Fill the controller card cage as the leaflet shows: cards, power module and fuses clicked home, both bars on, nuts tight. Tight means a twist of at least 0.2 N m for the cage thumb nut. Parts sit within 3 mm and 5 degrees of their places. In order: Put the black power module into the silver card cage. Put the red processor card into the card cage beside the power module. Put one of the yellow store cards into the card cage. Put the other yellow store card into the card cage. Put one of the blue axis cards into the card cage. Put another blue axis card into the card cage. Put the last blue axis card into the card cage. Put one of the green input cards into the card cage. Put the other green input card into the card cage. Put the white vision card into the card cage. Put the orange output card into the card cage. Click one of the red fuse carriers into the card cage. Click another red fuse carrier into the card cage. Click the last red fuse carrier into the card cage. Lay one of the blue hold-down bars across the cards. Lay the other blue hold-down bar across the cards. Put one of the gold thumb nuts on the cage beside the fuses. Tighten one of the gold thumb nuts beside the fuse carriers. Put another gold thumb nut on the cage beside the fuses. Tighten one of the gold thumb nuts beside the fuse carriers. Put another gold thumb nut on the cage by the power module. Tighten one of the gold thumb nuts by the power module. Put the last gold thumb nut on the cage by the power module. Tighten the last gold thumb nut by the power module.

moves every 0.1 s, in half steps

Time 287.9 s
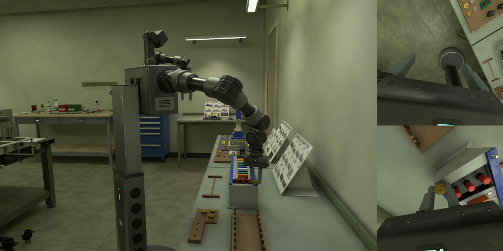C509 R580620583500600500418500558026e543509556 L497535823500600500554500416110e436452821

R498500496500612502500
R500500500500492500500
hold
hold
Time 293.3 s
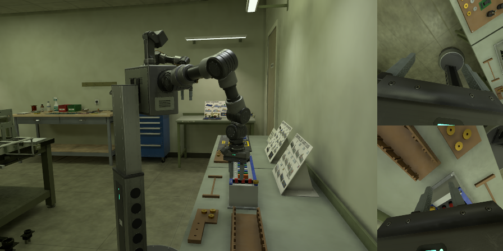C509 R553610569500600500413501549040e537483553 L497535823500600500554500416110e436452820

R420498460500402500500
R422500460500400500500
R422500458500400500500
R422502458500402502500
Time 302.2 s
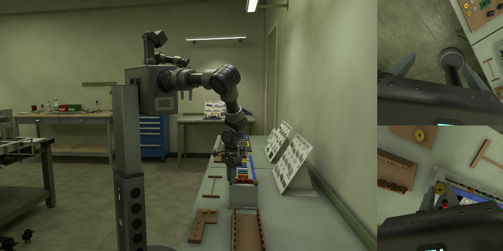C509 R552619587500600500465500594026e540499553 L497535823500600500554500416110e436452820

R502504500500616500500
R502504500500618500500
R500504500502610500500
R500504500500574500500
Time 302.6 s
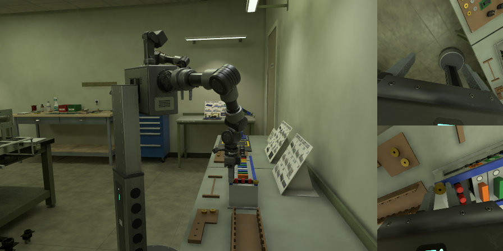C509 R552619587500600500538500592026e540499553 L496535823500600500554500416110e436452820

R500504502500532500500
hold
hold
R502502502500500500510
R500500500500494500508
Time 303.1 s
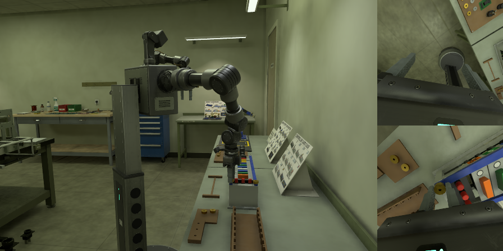C509 R552619587500600500545500590026e540499553 L497535823500600500554500416110e436452820

R500500500502456500500
R500500500500412500500
R500498500500386500500
R498498500500380500500
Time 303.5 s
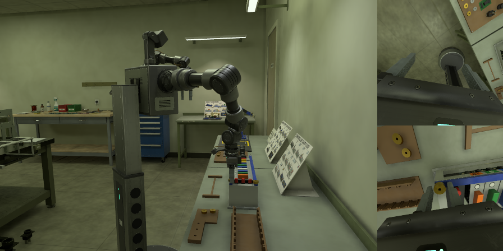C509 R552620587500600500498500600034e540498553 L497535823500600500554500416110e436452820

R498500500500380500500
R500500500500380500500
R502500500500380500500
R502500500500380500500
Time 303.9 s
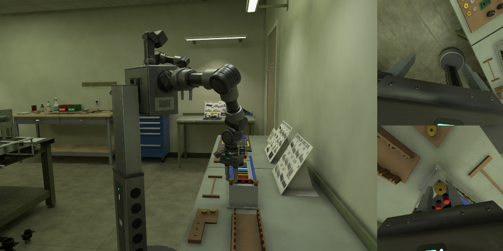C509 R552619587500600500425500566034e540498553 L497535823500600500554500416110e436452820

R500500500500380500500
R498500500500380500500
R498500500500380500500
R500500500500380500500
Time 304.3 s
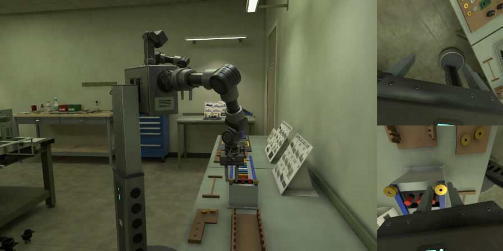C509 R552619587500600500400500500034e540498553 L497535823500600500554500416110e436452820

R500500500500380500500
R500500500500380500500
R500500500500382500500
R500500500502382500500
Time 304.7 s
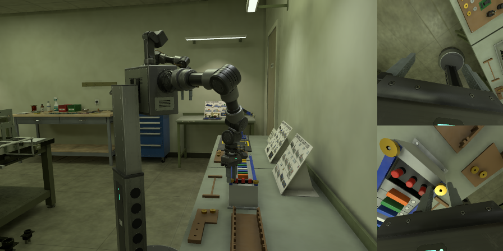C509 R552619587500600500440499420034e540498553 L497535823500600500554500416110e436452820

R500500500502380500500
R500500500500380498500
R500500500500380498500
R498500500500380500500
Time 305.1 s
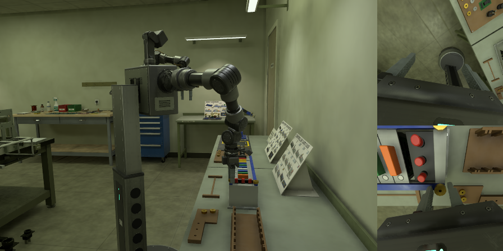C509 R552620587500600500517500402034e541498553 L497535823500600500554500416110e436452820

R500498500500380500500
R500498500500380500500
R500500500500380500500
R500500500500380500500
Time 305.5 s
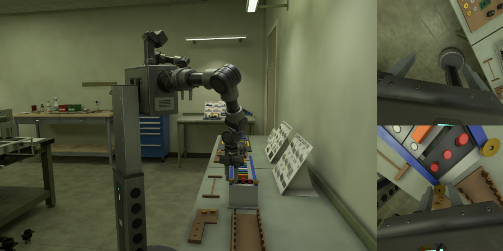C509 R552619587500600500584500446034e541498554 L497535823500600500554500416110e436452820

R500500500500380500500
R500500500500380500500
R500500500500378500500
R500500500500388500500
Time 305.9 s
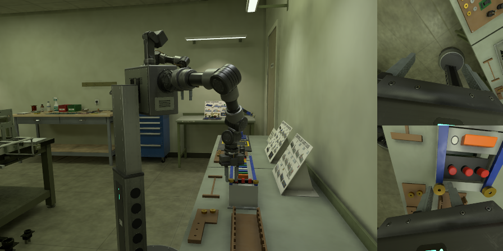C509 R552619587500600500597500525034e541498554 L497535823500600500554500416110e436452820

R500500500500426500500
hold
hold
R500500500500500500466
hold
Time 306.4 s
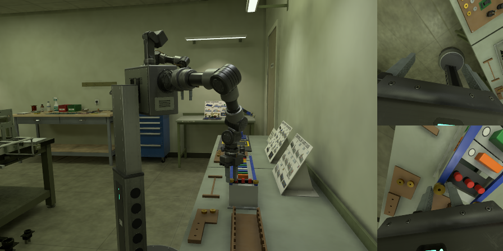C509 R552620587500600500583500555034e541498554 L497535823500600500554500416110e436452820

hold
hold
hold
hold
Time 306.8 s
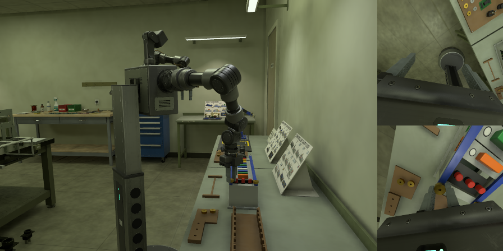C509 R552620587500600500583500555025e541498554 L497535822500600500554500416110e436452820

R502498502500508500500
R502498502500546500500
R502498502502588500500
R502498502500614500500
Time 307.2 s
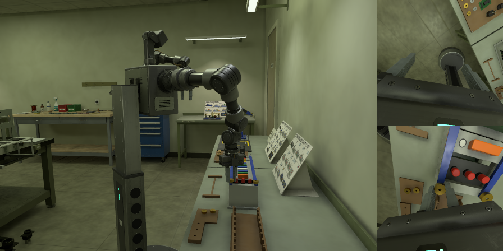C509 R551620587500600500598500520024e541498554 L497535822500600500554500416110e436452820

R502498502500622500500
R502498502500622500500
R502498502500622500500
R504498502500622500500
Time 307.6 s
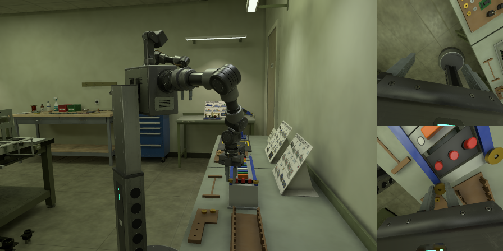C509 R551620587500600500581500442024e541498554 L497535822500600500554500416110e436452820

R504498502500622500500
R504498502500622500500
R504498500500622500500
R504498500500624500500
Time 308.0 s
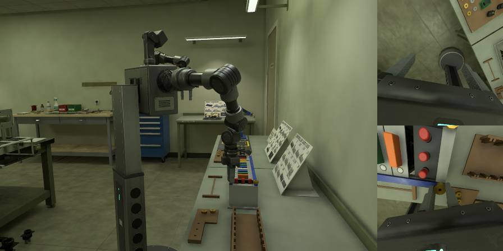C509 R551620587500600500512500401024e541498554 L497535823500600500554500416110e436452820

R504498500500622500500
R504498500498622500500
R504498500498622500500
R504498500500622500500
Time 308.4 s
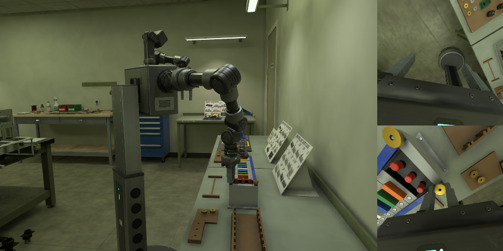C509 R551620587500600500435500424024e541498553 L497535822500600500554500416110e436452820

R504498498500622500500
R504498498498622500500
R504498498498622500500
R504500498500622500500
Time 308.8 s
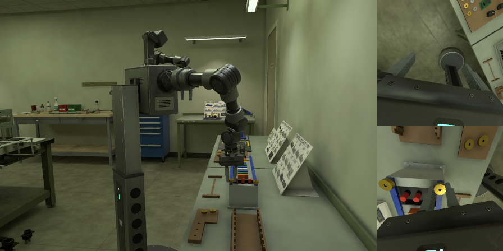C509 R551620588500600500400500496024e540498553 L497535823500600500554500416110e436452820

R504500498500622500500
R502498498500622500500
R502498498500622500500
R502498498500622500500
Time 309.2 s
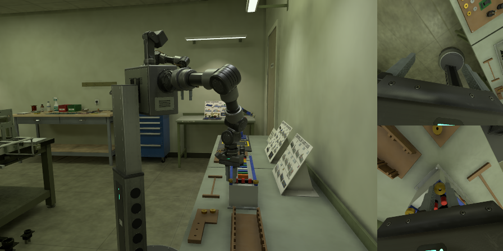C509 R552620588500600500430500571024e540498553 L497535823500600500554500416110e436452820

R502498498500620500500
R502500498500620502500
R502500498500622502500
R500498500500620500500
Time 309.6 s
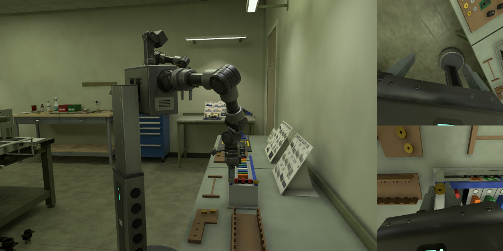C509 R552620587500600500504500600024e540499553 L497535823500600500554500416110e436452820

R500498500500612500500
R500498500500576500500
hold
hold
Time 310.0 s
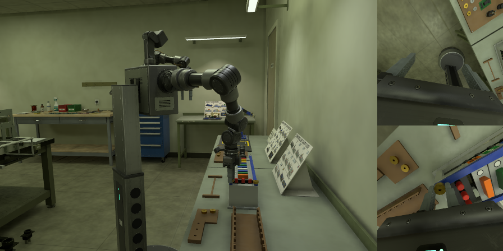C509 R552620587500600500546500589024e540499553 L497535822500600500554500416110e436452820

hold
hold
hold
R500498500500500500510
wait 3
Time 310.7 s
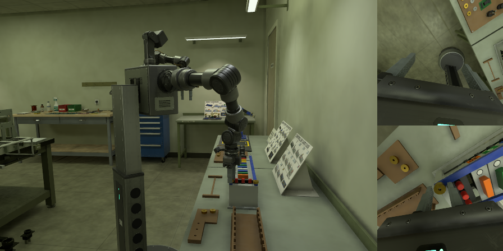C509 R552620587500600500546500589034e540498553 L497535823500600500554500416110e436452820

R500500500500492500500
R500500500500454500500
R500500500500412500500
R498500500500386500500
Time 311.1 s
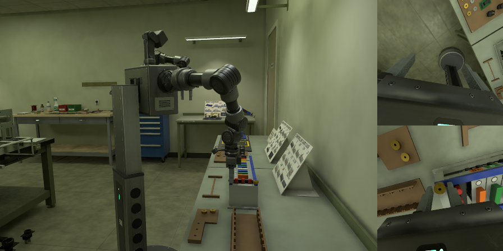C509 R552620587500600500509500600034e540498553 L497535823500600500554500416110e436452820

R498500500500382500500
R500500500500380500500
R500500500500380500500
R500500500500380500500
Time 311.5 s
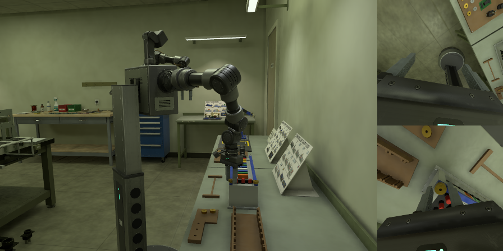C509 R552620587500600500433500574034e540498553 L497535823500600500554500416110e436452820

R500500500500380500500
R500500500500380500500
R500500500500382500500
R500500500500380500500
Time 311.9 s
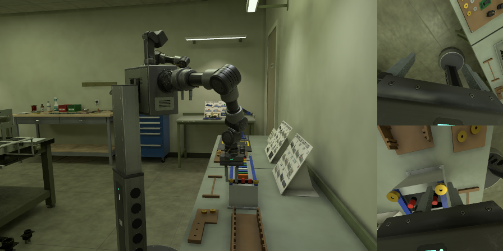C509 R552620587500600500400500502034e540498553 L497535823500600500554500416110e436452820

R498500500500380500500
R498500500500380500500
R500500500500380500500
R500498500500380500500
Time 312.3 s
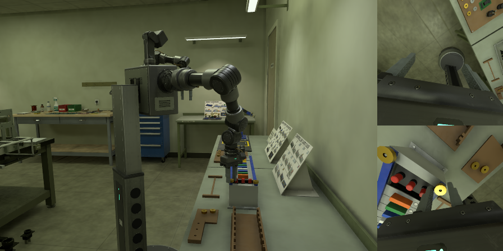C509 R552620587500600500431500428034e541499554 L497535823500600500554500416110e436452820

R500498500500380500500
R500500500502380500500
R500500500502380500500
R500500500500380498500
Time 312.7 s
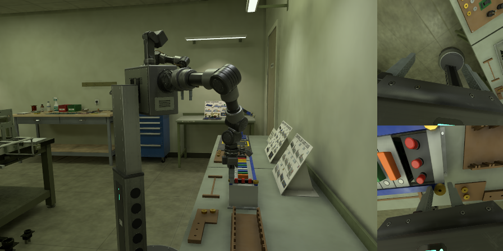C509 R552620587500600500506500400034e541498554 L497535823500600500554500416110e436452820

R500500500500382498500
R500500500500380500500
R500500500500380500500
R500500500500380500500
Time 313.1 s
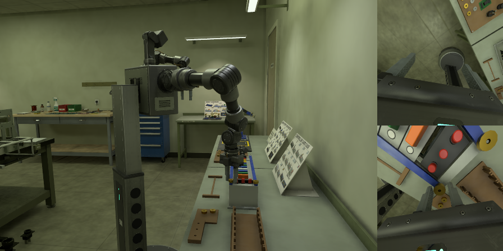C509 R552620587500600500577500437034e541498554 L497535823500600500554500416110e436452820

R500500500500380500500
R500498500500382500500
R500498500500382500500
R500500500500380500500
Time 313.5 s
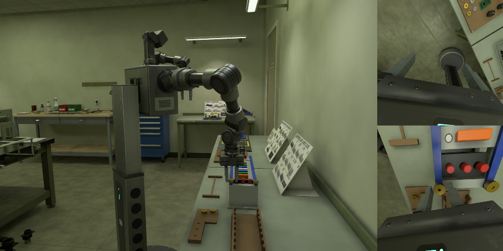C509 R552620587500600500599500513034e541498554 L497535823500600500554500416110e436452820

R500500500500386500500
R498500500500426500500
R498500500500468500500
hold
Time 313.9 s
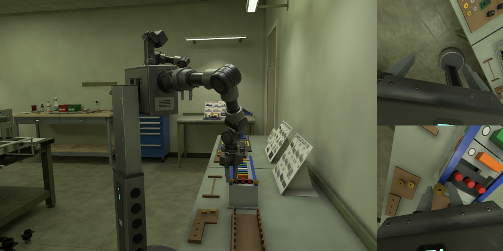C509 R552620587500600500584500554034e541498554 L497535823500600500554500416110e436452820

R500500500500500500466
hold
hold
hold
hold
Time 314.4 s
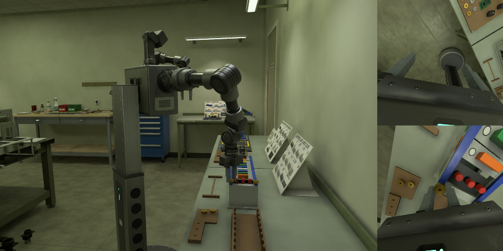C509 R551620587500600500584500554026e541498554 L497535823500600500554500416110e436452820

hold
R502500500500508500500
R502500500500546500500
R502500500500588500500
R502500500500614500500
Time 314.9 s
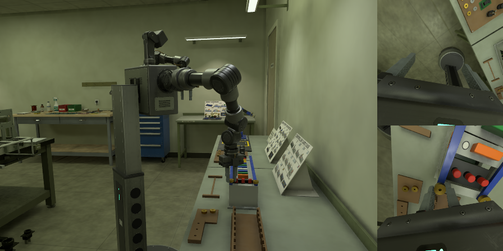C509 R551620587500600500596500528026e541498554 L497535823500600500554500416110e436452820

R502500500500620500500
R502500502500620500500
R502500502500622500500
R502500502500622500500
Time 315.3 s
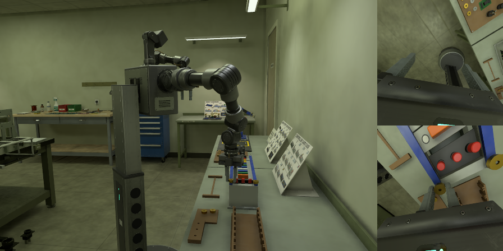C509 R551620587500600500586500449026e541498554 L497535823500600500554500416110e436452820

R502500500500622500500
R504500500500620500500
R504500500500622500500
R504500500500622500500
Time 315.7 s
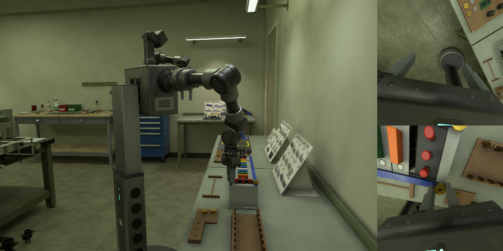C509 R551620587499600500521500402026e541498554 L497535823500600500554500416110e436452820

R504500500500620498500
R504500500500622498500
R504500500500622500500
R504500500500622500500
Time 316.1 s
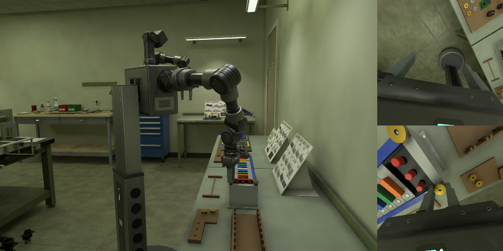C509 R551620587500600500443500418026e541498554 L497535823500600500554500416110e436452820

R504500498500622500500
R504500498498620500500
R504500498498620500500
R502500498498622500500
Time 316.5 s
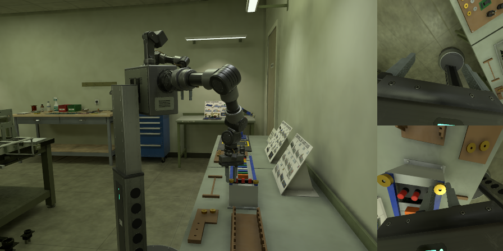C509 R551620587500600500401500486026e541499554 L497535823500600500554500416110e436452820

R502500498500622500500
R502500498500622500500
R502500498500622500500
R502500498498620500500
